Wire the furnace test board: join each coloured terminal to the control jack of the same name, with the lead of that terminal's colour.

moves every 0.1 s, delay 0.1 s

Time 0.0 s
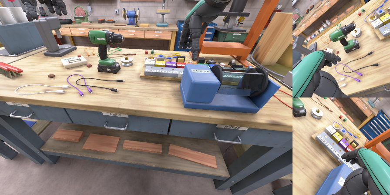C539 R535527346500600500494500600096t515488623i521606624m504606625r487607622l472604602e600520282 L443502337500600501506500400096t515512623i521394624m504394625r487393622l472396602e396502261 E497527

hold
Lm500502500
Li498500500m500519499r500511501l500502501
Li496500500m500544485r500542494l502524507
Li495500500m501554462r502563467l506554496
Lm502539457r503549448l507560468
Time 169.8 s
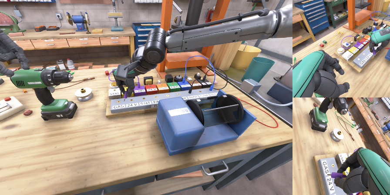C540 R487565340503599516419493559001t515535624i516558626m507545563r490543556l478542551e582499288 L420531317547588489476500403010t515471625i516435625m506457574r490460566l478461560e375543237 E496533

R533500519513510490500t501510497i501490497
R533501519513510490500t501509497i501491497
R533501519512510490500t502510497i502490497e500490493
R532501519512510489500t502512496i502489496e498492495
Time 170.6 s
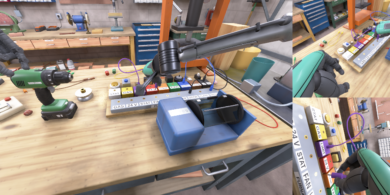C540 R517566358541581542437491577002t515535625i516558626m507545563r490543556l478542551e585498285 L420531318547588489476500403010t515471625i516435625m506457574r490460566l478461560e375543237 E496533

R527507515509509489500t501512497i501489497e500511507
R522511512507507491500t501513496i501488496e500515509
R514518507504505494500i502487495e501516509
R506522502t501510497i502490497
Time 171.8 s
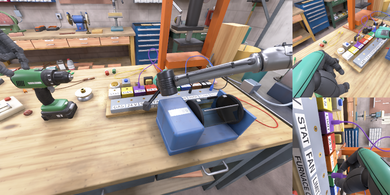C540 R527578363556570545445490583002t514535625i516559626m507545566r490542559l479541553e586510292 L420531317547588489476500403010t515471625i516435625m506457574r490460566l478461560e375543237 E496533

hold
R502500499503500501500
R503501499505500502500
R503503499504500501500
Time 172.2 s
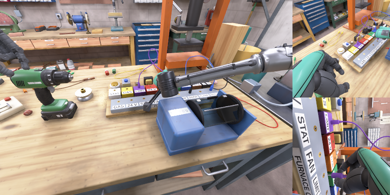C540 R528578363554569547445486583002t514535625i516559626m507545566r490542559l479541553e587511291 L420531317547588489476500403010t515471625i516435625m506457574r490460566l478461560e375543237 E496533

R502505500
R501503500501500500500
hold
hold
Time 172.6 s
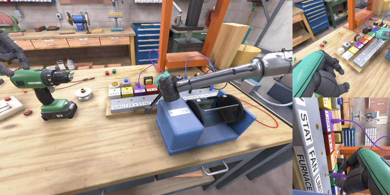C540 R528580363554568549445485582002t514535625i516559626m507545566r490542559l479541553e587512291 L420531317547588489476500403010t515471625i516435625m506457574r490460566l478461560e375543237 E496533

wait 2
R500501500
R500502500
R500503499
R500504499
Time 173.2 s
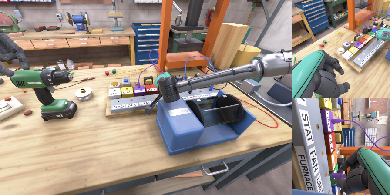C540 R528580363554568549445485582002t514535625i516559626m507545566r490542559l479541553e587512292 L420531317547588489476500403010t515471625i516435625m506457574r490460566l478461560e375543237 E496533

hold
R500501500
hold
hold
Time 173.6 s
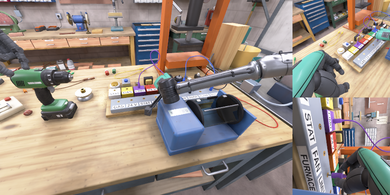C540 R528581363554568549445485582002t514535625i516559626m507545566r490542559l479541553e587513292 L420531317547588489476500403010t515471625i516435625m506457574r490460566l478461560e375543237 E496533

hold
hold
hold
R500500499t501509497i501491497m500499501l500500501
Rt501514496i502486495m500499500l501500500
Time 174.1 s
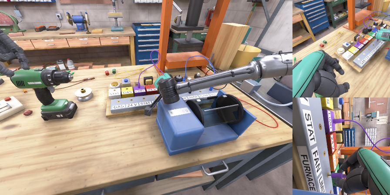C540 R528581363554568549445485582002t514535625i516559626m507544566r490542559l479541554e587513292 L420531317547588489476500403010t515471625i516435625m506457574r490460566l478461560e375543237 E496533

R500502499t502515495i503485494m500500498r500501498l500500499
R500505498t502515495l500501498
R501506498m500501498
R501507499t502516494i502484494r499501498l500501499
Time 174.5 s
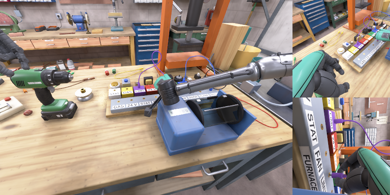C540 R528582363554568549445484582001t514536624i516559626m507545564r490542557l478542552e587513292 L420531317547588489476500403010t515471625i516435625m506457574r490460566l478461560e375543237 E496533

R502508499t503519494i503480493m500500499l500500499
R502509498t504521492i504478491e503507501
R502510498t504523491i504475489e504511502
R502511498t505525489i504471487e505512501
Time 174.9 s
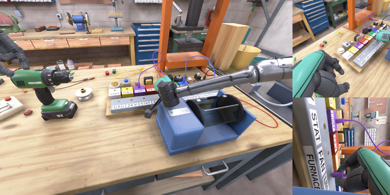C540 R528584363554568549445484582000t513538624i518560626m507545563r489543556l478542551e588516293 L420531318547588489476500403010t515471625i516435625m506457574r490460566l478461560e375543237 E496533

Rt505527488i503469485
hold
R502507500
R501504500
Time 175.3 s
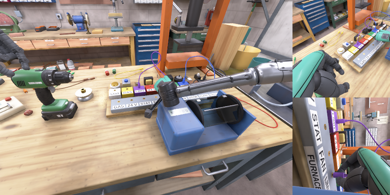C540 R528584363553569549445484582000t511539624i516560626m507545563r489543556l478542551e589517293 L420531318547588489476500403010t515471625i516435625m506457574r490460566l478461560e375543237 E496533

R501500501
R500498501
R500498500
Rt506524490i505472488m499501499
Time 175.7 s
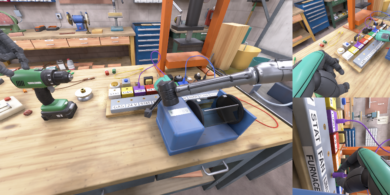C540 R528584363554569549445485582000t512538624i516559626m507545563r489543556l478542551e588517292 L420531317547588489476500403010t515471625i516435625m506457574r490460566l478461560e375543237 E496533

Rt505516494i503480493
Rt504513496i502484495
hold
Ri502483494
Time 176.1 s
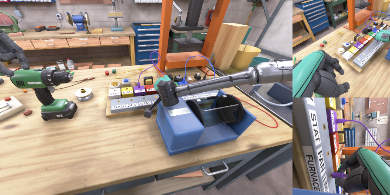C540 R528584363554568549445485582001t513537625i515559626m506546562r489543556l478542551e588517293 L420531317547588489476500403010t515471625i516435625m506457574r490460566l478461560e375543237 E496533

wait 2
Rt503513496i502486495m500499501r500500501l500500501
Rt503504498i501494497m500499505r500500503
Rt502496500i500503499m500498509r500498507l501498504
Rt502493500i500505500m500499509r500498508l501498507
Rt502493500i499505500m500500506l501498506
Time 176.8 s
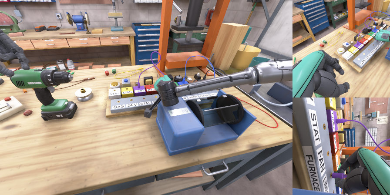C540 R528584363554568549445485582004t514534624i516561625m506543569r490541561l478540554e588517293 L420531317547588489476500403010t515471625i516435625m506457574r490460566l478461560e375543237 E496533

Rt500496500r500499503l501499504
Rt500499500i500501500m500500502
hold
Ri500499500
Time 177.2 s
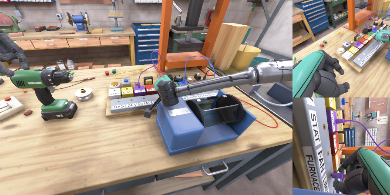C540 R528583363554568549445485582011t515529624i515565626m506543574r490540566l479539559e588517293 L420531317547588489476500403010t515471625i516435625m506457574r490460566l478461560e375543237 E496533

hold
R501499501498500503500
R502497501494499507500
R503494502491498511500
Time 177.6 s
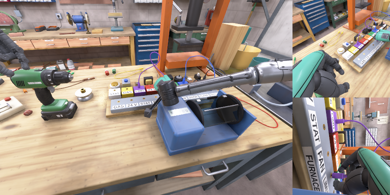C540 R528583363552571547446485583010t515529624i515564626m506543574r490540566l479539559e591517291 L420531317547588489476500403010t515471625i516435625m506457574r490460566l478461560e375543237 E496533

R503493502489498513500
R502493502488498513500r500500501
R502493503488498514500
R503493503489498514500e513498490
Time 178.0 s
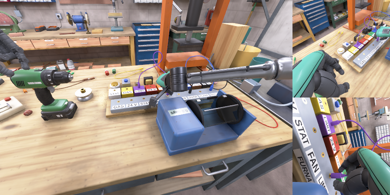C540 R528581363536586535445489583010t515529624i515564626m506543574r490540566l479539560e597517287 L420531317547588489476500403010t515471625i516435625m506457574r490460566l478461560e375543237 E496533

R503493503489498514500r501500500
R503494503489498513500
R503495502491499511500
R502497501494499508500
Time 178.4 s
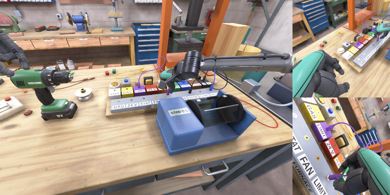C540 R528579364519595523445491583010t515529624i515564626m506543574r490540566l479539560e601517285 L420531318547588489476500403010t515471625i516435625m506457574r490460566l478461560e375543237 E496533

hold
R500500500r499500500
hold
hold
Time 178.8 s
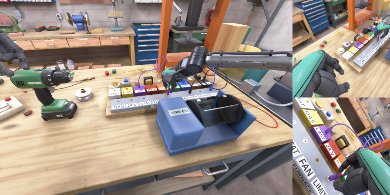C540 R529579364512598518445492583010t515529624i515564626m506543574r490540566l479539560e602518284 L420531317547588489476500403010t515471625i516435625m506457574r490460566l478461560e375543237 E496533

hold
hold
hold
hold
